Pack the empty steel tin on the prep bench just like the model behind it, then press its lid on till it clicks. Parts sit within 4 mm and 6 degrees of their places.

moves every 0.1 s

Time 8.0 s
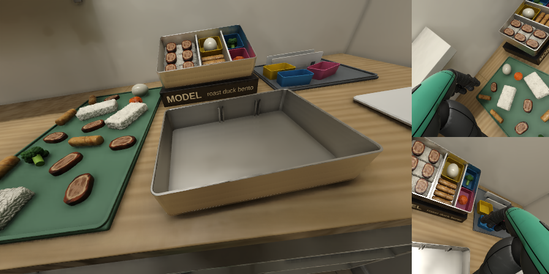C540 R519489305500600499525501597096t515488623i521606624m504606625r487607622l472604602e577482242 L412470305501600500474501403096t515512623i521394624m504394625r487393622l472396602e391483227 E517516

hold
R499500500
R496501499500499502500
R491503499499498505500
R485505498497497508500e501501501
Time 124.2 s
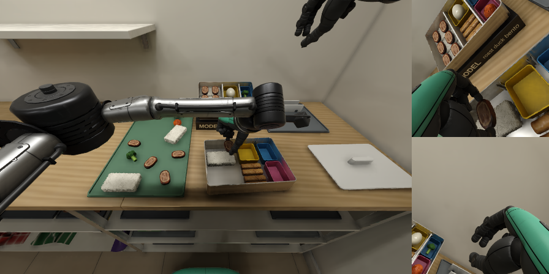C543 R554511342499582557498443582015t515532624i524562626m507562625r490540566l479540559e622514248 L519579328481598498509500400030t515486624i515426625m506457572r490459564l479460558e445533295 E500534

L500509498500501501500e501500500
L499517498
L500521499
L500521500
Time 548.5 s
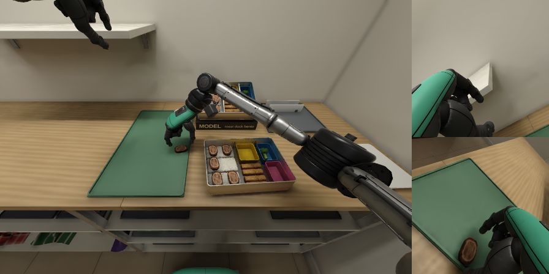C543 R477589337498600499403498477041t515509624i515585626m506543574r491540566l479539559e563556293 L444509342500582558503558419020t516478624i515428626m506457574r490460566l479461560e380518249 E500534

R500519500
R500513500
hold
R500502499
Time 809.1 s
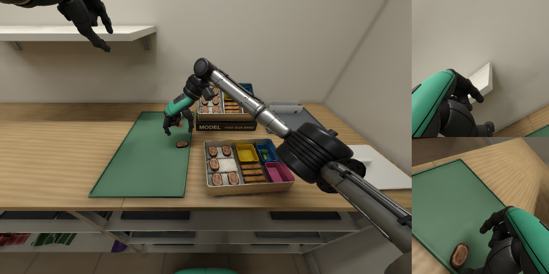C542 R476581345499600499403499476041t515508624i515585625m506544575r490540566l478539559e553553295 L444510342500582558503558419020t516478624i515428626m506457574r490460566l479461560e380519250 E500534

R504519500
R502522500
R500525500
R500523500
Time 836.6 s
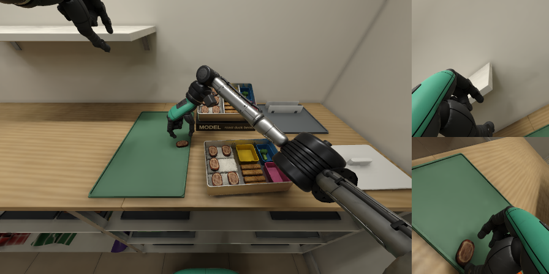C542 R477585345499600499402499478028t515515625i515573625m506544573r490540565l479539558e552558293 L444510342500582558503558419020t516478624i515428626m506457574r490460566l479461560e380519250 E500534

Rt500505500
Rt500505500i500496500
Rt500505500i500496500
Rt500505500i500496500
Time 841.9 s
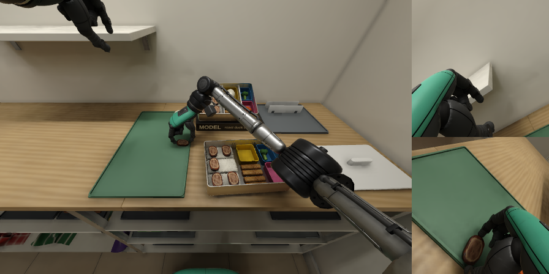C542 R477591346498600499403498478033t515512625i515576626m507544572r490540564l479540557e552561292 L444510342500582558503558419020t516478624i515428626m506457574r490460566l479461560e380519250 E500534

R500476499t500503500i500497500
hold
R500497500t500503500i500496500m500500503r500500502l500499502
Rt500505500i500494500
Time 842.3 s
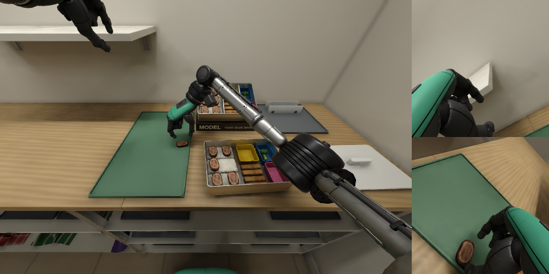C542 R477585345499600499403498478029t515515625i515573626m507544572r490540564l479540558e552558293 L444510342500582558503558419020t516478624i515428626m506457574r490460566l479461560e380519250 E500534

R500500500t500505500i500494500
Rt500505500i500494500
Rt500505500i500494500
Rt500505500i500494500
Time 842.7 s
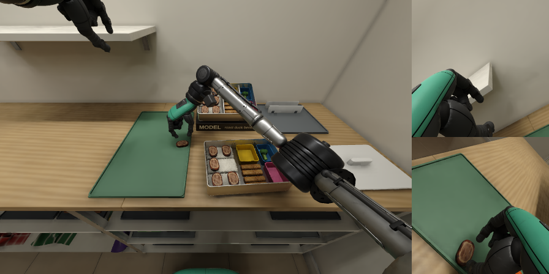C542 R477585345499600499403498478019t515521625i515565626m507544575r490540566l478539559e551558293 L444510342500582558503558419020t516478624i515428626m506457574r490460566l479461560e380519250 E500534

Rt500505500i500494500
R500498500t500505500i501494500
R500495500t500506500i501494500
R500491499t500506500i501494500
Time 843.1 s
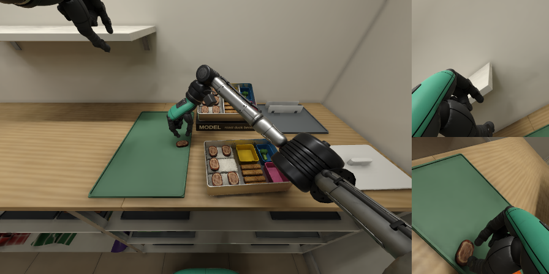C542 R477585345499600499403498478010t515527625i516558626m507544575r490540566l478539559e551558293 L444510342500582558503558419020t516478624i515428626m506457574r490460566l479461560e380519250 E500534

R500488499t500506500i501494500
R500487500500500499500t499500500i499506500
R498492501500499499500t499493499i498515499
R496497501500498500500t500487500i498523500
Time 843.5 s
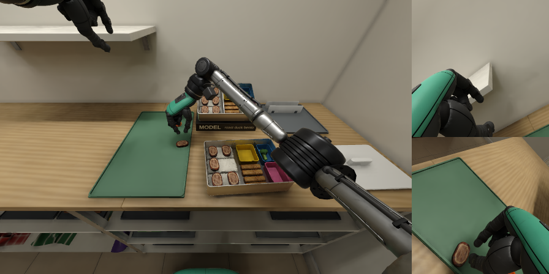C542 R477580346500600499403499477008t515529625i516560626m507544575r490540566l478539559e550555294 L444510342500582558503558419020t516478624i515428626m506457574r490460566l479461560e380519250 E500534

Rt500483500i499521500
Rt500484500i500517499
Rt500489500i500510499
hold
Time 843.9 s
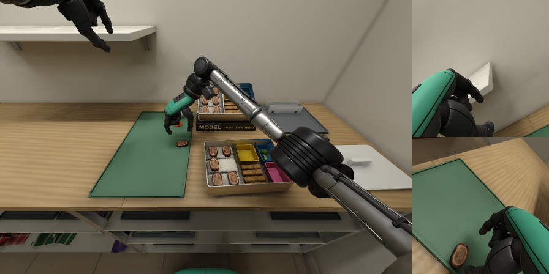C542 R476580346499600499403499476038t515511624i515583625m507544575r490540566l478539559e549555294 L444510342500582558503558419020t516478624i515428626m506457574r490460566l479461560e380519250 E500534

hold
hold
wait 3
R500501500
R502506500500501501500
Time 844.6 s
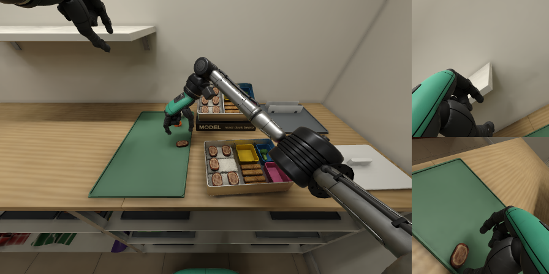C542 R476581346499600499403499476041t515508625i515585625m507544575r490540566l478539559e549555294 L444510342500582558503558419020t516478624i515428626m506457574r490460566l479461560e380519250 E500534

R504512499500502501500
R504518500
R502523500
R500524500
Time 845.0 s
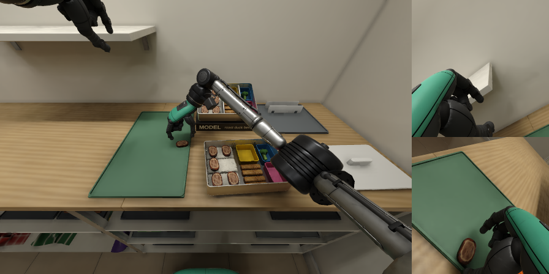C542 R477589346498600499403498478041t515508625i515585625m507544575r490540566l478539559e551559293 L444510342500582558503558419020t516478624i515428626m506457574r490460566l479461560e380519250 E500534

R500523499
R500518500
R500513500
R500506500
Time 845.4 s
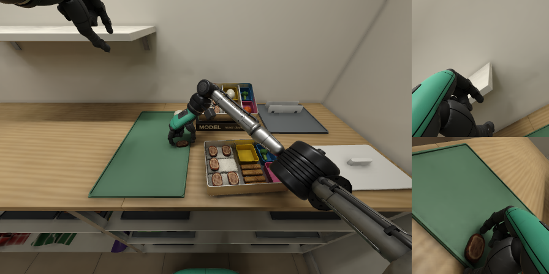C542 R477596346498600499403498478041t515508625i515585625m507544575r490540566l478539559e551563292 L444510342500582558503558419020t516478624i515428626m506457574r490460566l479461560e380519250 E500534

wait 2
Rt500503500i500497500
Rt500505500i500494500
Rt500505500
Rt500504500i500495500
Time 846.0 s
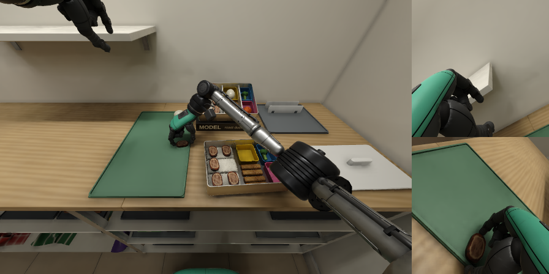C542 R477596346498600499403498478035t515512625i515581625m507544575r490540566l478539559e551563291 L444510342500582558503558419020t516478624i515428626m506457574r490460566l479461560e380519250 E500534

Rt500503500i500495500
Rt500498500i500495500
Ri500495500
Rt500502500i500498500m500499499
Rm500499498r500500499l501501499
Ri501498500m500500497
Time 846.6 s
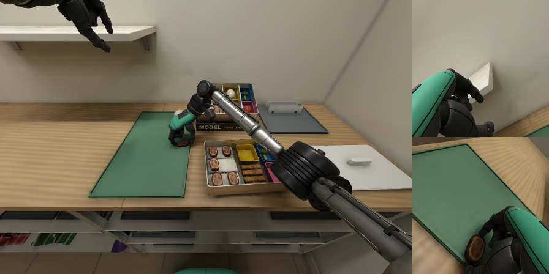C542 R477596346498600499403498478033t515513625i514578625m507543574r490540565l479539559e551563291 L444510342500582558503558419020t516478624i515428626m506457574r490460566l479461560e380519250 E500534

Rr500501498l500500498
Rl500500499
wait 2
R500495500
R500488500
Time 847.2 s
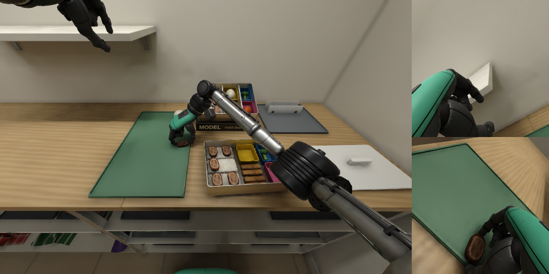C542 R477595346498600499403498478033t515514625i515579625m507544572r490541564l479539558e551563292 L444510342500582558503558419020t516478624i515428626m506457574r490460566l479461560e380519250 E500534

R500479500
R500473500t500502500i500497500
R500476499
R500487499t500501500i499500500m500500503r500499502l500500502
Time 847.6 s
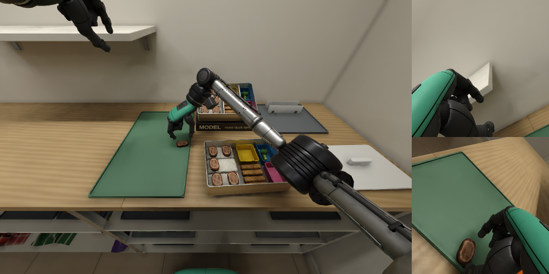C542 R477586346498600499403498478029t515516625i515575625m507544572r490541564l479539558e551559293 L444510342500582558503558419020t516478624i515428626m506457574r490460566l479461560e380519250 E500534

Rt500505500i500495500
Ri500495500
Rt500505500i500495500
Rt500505500i500495500
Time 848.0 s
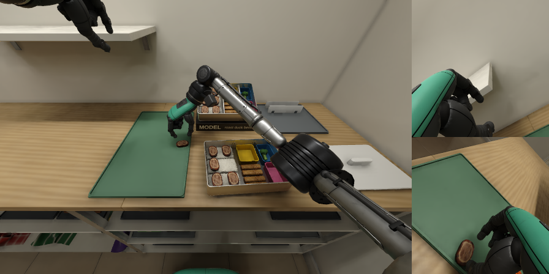C542 R477585346498600499403498478022t515520625i515571625m507544574r491540566l479539559e551559293 L444510342500582558503558419020t516478624i515428626m506457574r490460566l479461560e380519250 E500534

Rt500505500i500495500
Rt500505500i500495500
Rt500506500i500495500
R500497500t500505500i500495500
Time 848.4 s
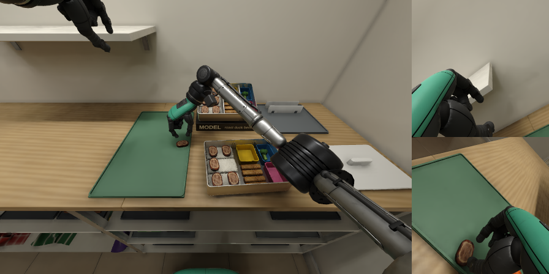C542 R477585346498600499403498478014t515526625i515565626m507544574r491540566l479539559e551559293 L444510342500582558503558419020t516478624i515428626m506457574r490460566l479461560e380519250 E500534

R500493500t500506500i501494500
R500489500t500505500i501494500
R500486499500500499500t500501500i500499500
R499489500500499499500t500493500i499509500
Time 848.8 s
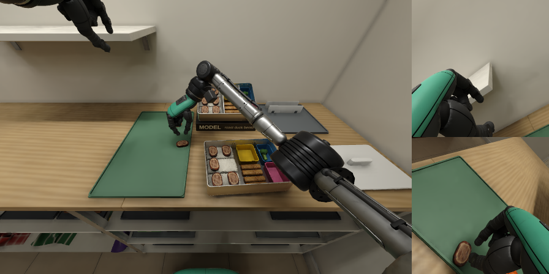C542 R477582346499600499403499478005t515532625i516559626m507544575r491540566l479539559e551557293 L444510342500582558503558419020t516478624i515428626m506457574r490460566l479461560e380519250 E500534

R497495500500497500500t500487500i499516500
R497500500500497500500t500483500i500519500
Rt500483500i500518500
hold
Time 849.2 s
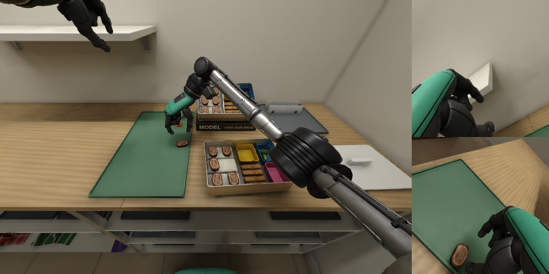C542 R476580346499600499403499475032t515515625i515579626m507544575r491540566l479539559e549555294 L444510342500582558503558419020t516478624i515428626m506457574r490460566l479461560e380519250 E500534

hold
hold
hold
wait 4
R502505500500501501500
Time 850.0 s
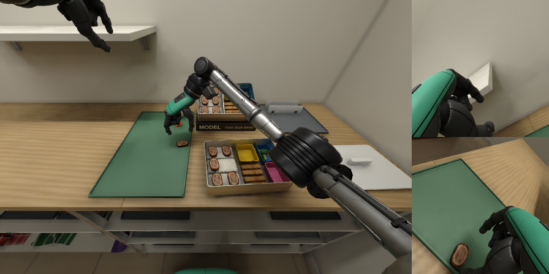C542 R476581346499600499403499475041t515508625i515585626m507544575r491540566l479539559e549555294 L444510342500582558503558419020t516478624i515428626m506457574r490460566l479461560e380519250 E500534

R503512500500502501500
R503519500
R501522500
R500524500
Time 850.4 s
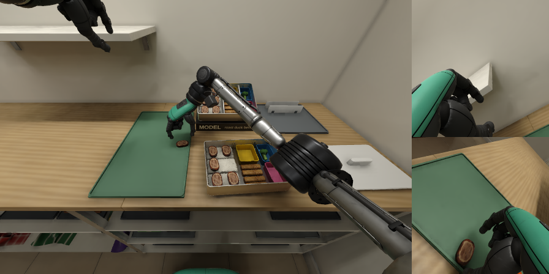C542 R477587346498600499403498476041t515508625i515585626m507544575r491540566l479539559e550559293 L444510342500582558503558419020t516478624i515428626m506457574r490460566l479461560e380519250 E500534

R500523500
R500518500
R500512499
R500506499
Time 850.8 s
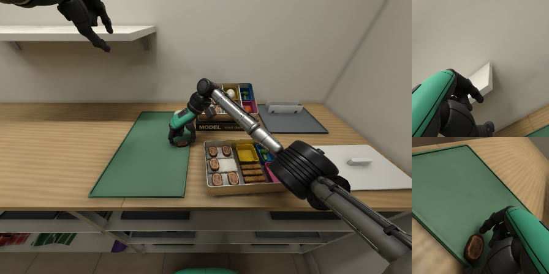C542 R477595346498600499403498476041t515508625i515585626m507544575r491540566l479539559e551563291 L444510342500582558503558419020t516478624i515428626m506457574r490460566l479461560e380519250 E500534

hold
R500500500
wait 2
R500500500
Rt500501500i500499500
Rt500503500i500497500
hold
Ri500496500
Rt500503500i500496500
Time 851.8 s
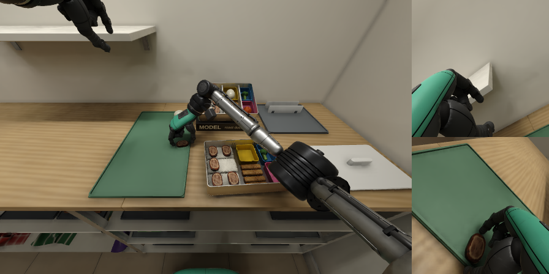C542 R477596346498600499403498476037t515511625i515583626m507544575r491540566l479539559e551563291 L444510342500582558503558419020t516478624i515428626m506457574r490460566l479461560e380519250 E500534

hold
Ri500496500
R500501500t500503500i500496500
Ri500495500
Rt500498500
Ri500495500
R500501500500500500500i500495500
R501501500i500495500
Ri500494500
Ri500494500
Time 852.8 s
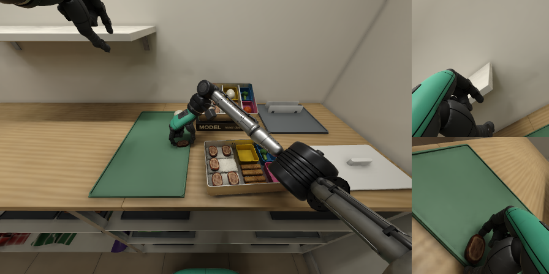C542 R477596346497600499403497476035t515511625i515578626m507544575r491540566l479539559e551563291 L444510342500582558503558419020t516478624i515428626m506457574r490460566l479461560e380519250 E500534

Rt500501499i501497499
Rt500502499i501497499m500500498r500500499l500500499
Rt500503499i501496499
Rt500502500m500500498r499501498l500500498
Rm500500498
hold
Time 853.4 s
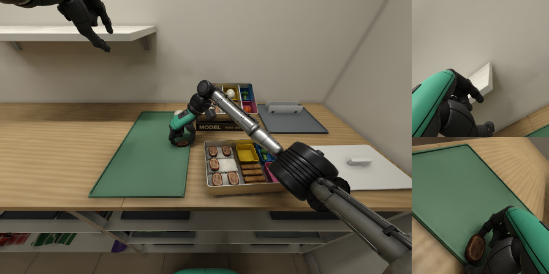C542 R477596346498600499403497477034t515513624i515578625m507544572r490541564l478540558e551563291 L444510342500582558503558419020t516478624i515428626m506457574r490460566l479461560e380519250 E500534

R501499500
R501495500
R500488500
R500479500500500499500i500496500
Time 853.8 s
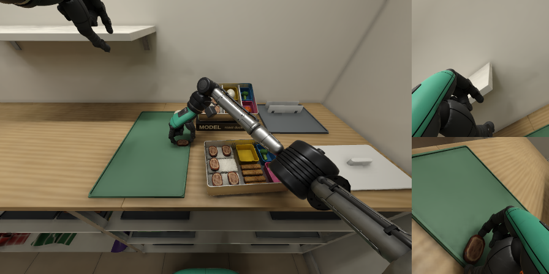C542 R477593346498600499403498477032t516513624i515576625m507544571r490541564l478540558e551562292 L444510342500582558503558419020t516478624i515428626m506457574r490460566l479461560e380519250 E500534

R500474500
R500481500t500501500i500497500
Rt500502500
Rt500501500i499500500m500500503r500499503l501500502
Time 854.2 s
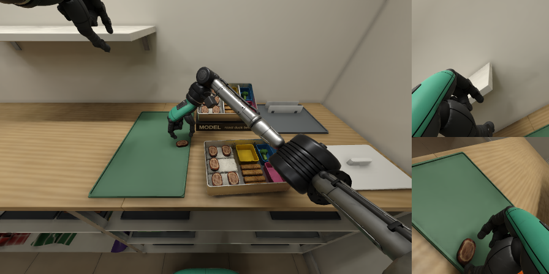C542 R477587346499600499403499477029t516514624i515573625m507544571r490541564l478540558e550559293 L444510342500582558503558419020t516478624i515428626m506457574r490460566l479461560e380519250 E500534

Rt500505500i500496500
Rt499505500
Rt499505500i500495500
Rt500505500i500495500
